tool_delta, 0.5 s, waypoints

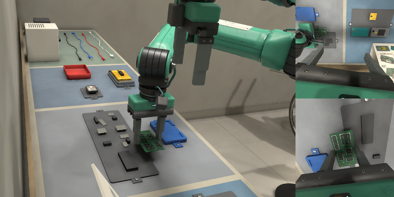R 34 425 713, 0 100 0, -92 0 -38, 53. L 89 172 554, 0 100 0, 21 0 -98, 110. Camera 469, 3 40 92, 100 -8 0

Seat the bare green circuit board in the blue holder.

R436413503501501502495 L500500500500500500500
